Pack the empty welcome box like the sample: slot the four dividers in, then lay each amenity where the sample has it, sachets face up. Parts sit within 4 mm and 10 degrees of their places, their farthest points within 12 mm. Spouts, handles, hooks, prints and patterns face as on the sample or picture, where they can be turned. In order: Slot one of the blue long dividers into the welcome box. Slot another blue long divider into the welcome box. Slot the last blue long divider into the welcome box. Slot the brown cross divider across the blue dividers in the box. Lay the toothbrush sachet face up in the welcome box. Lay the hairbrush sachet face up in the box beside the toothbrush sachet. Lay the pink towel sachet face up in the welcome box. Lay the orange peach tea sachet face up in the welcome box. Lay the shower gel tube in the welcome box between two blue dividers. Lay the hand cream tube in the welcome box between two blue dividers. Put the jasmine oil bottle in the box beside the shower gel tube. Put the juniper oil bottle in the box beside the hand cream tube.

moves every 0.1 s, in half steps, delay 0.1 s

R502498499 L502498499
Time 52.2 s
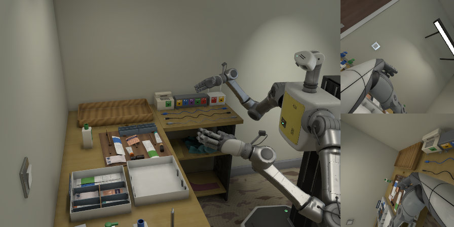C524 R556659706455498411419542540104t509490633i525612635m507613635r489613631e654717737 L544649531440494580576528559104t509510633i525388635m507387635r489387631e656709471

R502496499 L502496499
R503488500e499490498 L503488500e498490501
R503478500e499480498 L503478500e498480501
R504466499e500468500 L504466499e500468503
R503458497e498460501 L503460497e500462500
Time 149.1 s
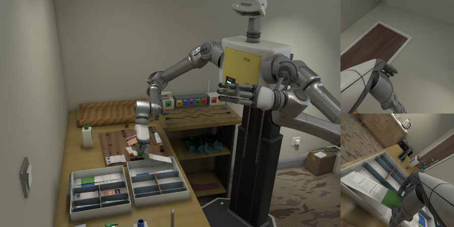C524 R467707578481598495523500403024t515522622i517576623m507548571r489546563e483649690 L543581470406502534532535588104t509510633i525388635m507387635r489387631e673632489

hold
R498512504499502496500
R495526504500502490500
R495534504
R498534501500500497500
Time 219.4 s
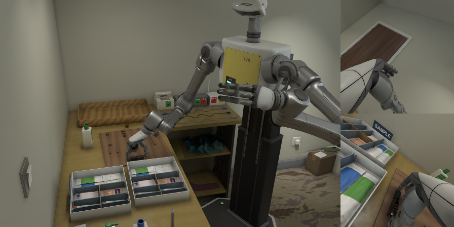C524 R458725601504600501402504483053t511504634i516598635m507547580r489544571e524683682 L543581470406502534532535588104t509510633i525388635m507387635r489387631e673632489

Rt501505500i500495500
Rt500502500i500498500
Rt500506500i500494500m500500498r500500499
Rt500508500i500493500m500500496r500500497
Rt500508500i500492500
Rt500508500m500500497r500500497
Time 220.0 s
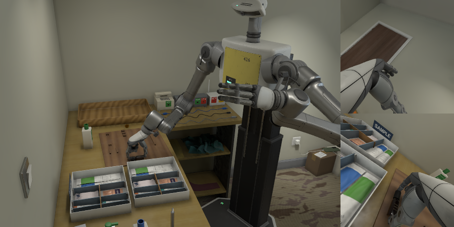C524 R458725601504600501402504483046t512508634i516594635m507547577r489544569e524683682 L543581470406502534532535588104t509510633i525388635m507387635r489387631e673632489

Rt500508500m500500497r500500497
Rt500508500m500500497r500500497
R501494502t500508500i501492500m500500497r500500497
R501472502t500508500m500500497r500501497
R500446500t500508500m500500497e479492499
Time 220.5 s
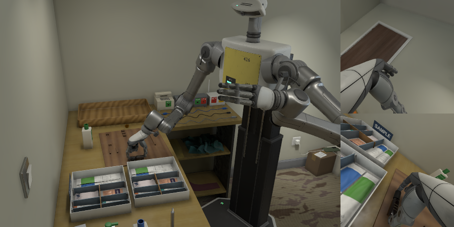C524 R458724601504600501402504483046t512508634i516594635m507547573r489544565e524683682 L543581470406502534532535588104t509510633i525388635m507387635r489387631e673632489

R503426487t500508500m500500497r500501498
R509422470t500508500m500501498r500501499
R518446439t500508500r500501499
R525474410502498499500t500508500
R528492395t500508500e485502402
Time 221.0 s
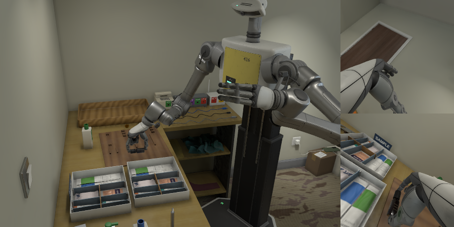C524 R461709590504600501402504483047t512508634i517594635m507548570r489546562e519683671 L543580470406502534532535588104t509510633i525388635m507387635r489387631e673632489

R530496391500500497500t500508500e486498400
R529498394t500508500e492494401
R529498394t500508500e497492402
R528496395t500508500e484480410
R528496395499498498500t500508500e467470416
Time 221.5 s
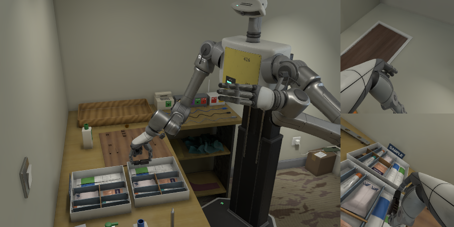C524 R468709561506600502402506483047t512508634i517594635m507548570r489546562e516681647 L543581470406502534532535588104t509510633i525388635m507387635r489387631e673632489

R528496395t500508500e454458421
R528498395499500498500t500508500e452452418
R528498395499500498500t500508500e471452410
R528498395t500508500e499460403
R529496394t500508500e518460398
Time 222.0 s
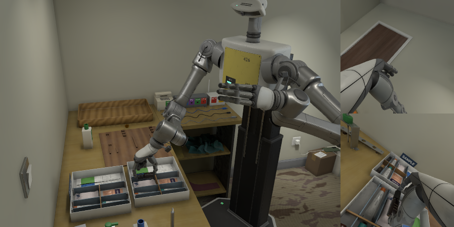C524 R475709533507600502402507482047t512508634i517594635m507548570r489546562e509670624 L543581470406502534532535588104t509510633i525388635m507387635r489387631e673632489

R527500403499500498500t500508500e523460404
R519518435t500508500
R510534471t500508500
R502528496t500508500
Rt500508500
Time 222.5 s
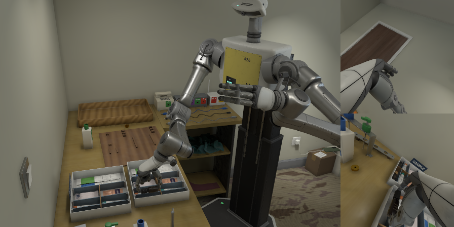C524 R479714518507600503402508482047t512508634i517594635m507548570r489546562e513665610 L543581470406502534532535588104t509510633i525388635m507387635r489387631e673632489

Rt500508500
Rt500508500
R500502503t500508500
R496514501499502498500t500508500
R491528502t500508500
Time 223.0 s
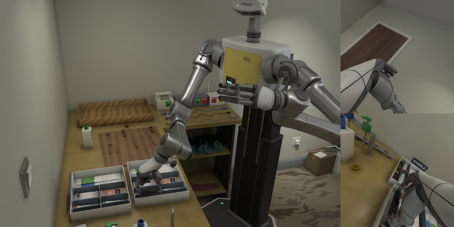C524 R479715518508600502402508483047t512508634i517594635m507548570r489546562e514665611 L543581470406502534532535588104t509510633i525388635m507387635r489387631e673632489

R494536502499502498500t500508500
R498538504t500508500
R503536503t500508500
R503532503t500508500
R501518502t500508500
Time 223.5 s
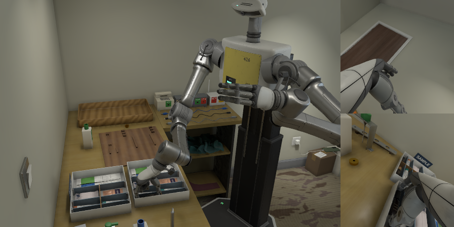C524 R478725518509600502402509483047t512508634i517594635m507548570r489546562e516666610 L543581470406502534532535588104t509510633i525388635m507387635r489387631e673632489

R500506503t500508500
Rt500508500
Rt500508500
Rt500506500i500494500
Rt500502500i500498500
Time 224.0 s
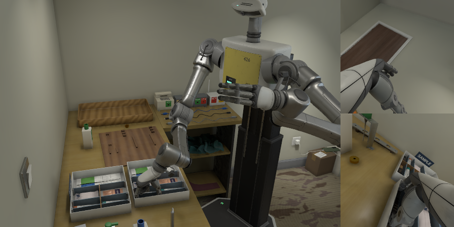C524 R478726518508600501402508483047t512508634i517594635m507548570r489546562e516666610 L543581470406502534532535588104t509510633i525388635m507387635r489387631e673632489

Rt500499500i500501500
hold
Rt500499500i500501500
Rt500499500i500501500
Rt500499500i500502500
Rt500499500
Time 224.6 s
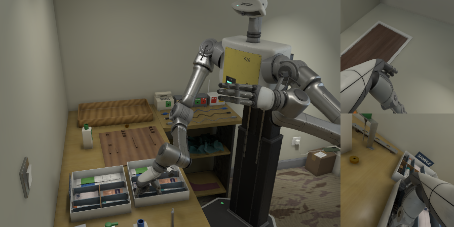C524 R478726518508600501402509483050t511506634i517595635m507548570r489546562e516666610 L543581470406502534532535588104t509510633i525388635m507387635r489387631e673632489

Ri500501500
Rm500499504r500499504
Rm500499507r500499506
R500492503m500499508r500499506
R500470503m500500506r500499505
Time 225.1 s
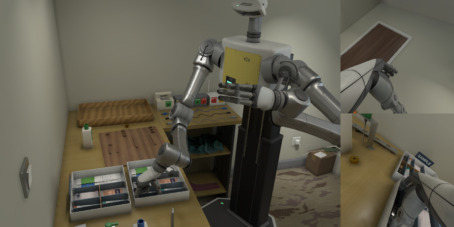C524 R478726518508600502402509483050t511505634i517597635m507547576r489544567e516666610 L543581470406502534532535588104t509510633i525388635m507387635r489387631e673632489

R501442504m500500504
R506416511r500499503e477492506
R509400521
R516400541
R522408559
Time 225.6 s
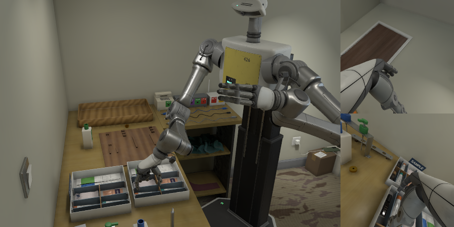C524 R479708521508600501402508483050t511505634i517597635m507547580r489543571e512665612 L543581470406502534532535588104t509510633i525388635m507387635r489387631e673632489

R527416571
R529420574
R525432565e490508526
R520448550
R513472528
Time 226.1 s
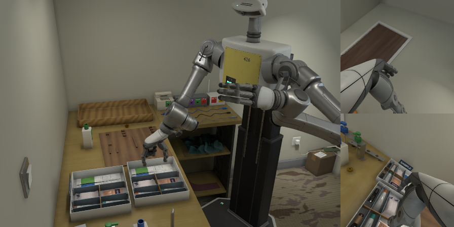C524 R486687538508600500402508483050t511505634i517597635m507547580r489543571e510670623 L543580470406502534532535588104t509510633i525388635m507387635r489387631e673632489

R504490512
hold
hold
hold
hold
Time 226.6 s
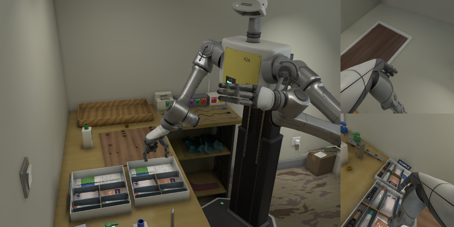C524 R486686539508600501402508483050t511505634i517597635m507547580r489543571e510670623 L543581470406502534532535588104t509510633i525388635m507387635r489387631e673632489

hold
hold
hold
hold
hold
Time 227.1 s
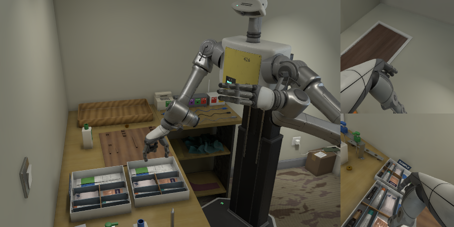C524 R486686539508600501402509483050t511505634i517597635m507547580r489543571e510670623 L543581470406502534532535588104t509510633i525388635m507387635r489387631e673632489

hold
hold
hold
hold
hold
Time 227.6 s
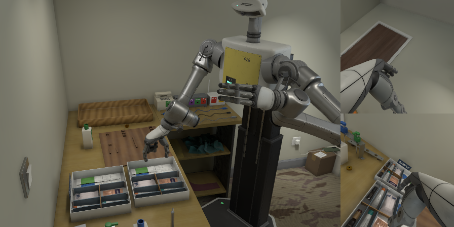C524 R486686539508600501402509483050t511505634i517597635m507547580r489543571e510670623 L543581470406502534532535588104t509510633i525388635m507387635r489387631e673632489

done
